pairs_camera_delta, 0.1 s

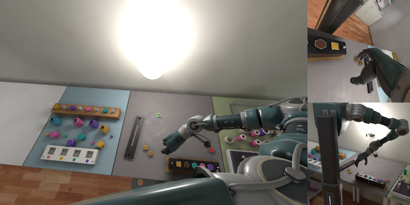R 89 235 698, -20 34 92, -71 59 -38, 72, tips 15 3 124, 24 90 126, 7 90 126, -10 40 66, -22 39 60. Base. Camera 823, 0 -52 -85

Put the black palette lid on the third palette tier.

position x=-51 y=-19 z=+4 rotation rx=+3.5 ry=-1.9 rz=+15.2 grip=+1 thumb thumb_x=+0 thumb_y=+0 thumb_z=+0 index index_x=+0 index_y=-1 index_z=+0 middle middle_x=+0 middle_y=+0 middle_z=+0 ring ring_x=+0 ring_y=+0 ring_z=+0 little little_x=+0 little_y=+0 little_z=+0
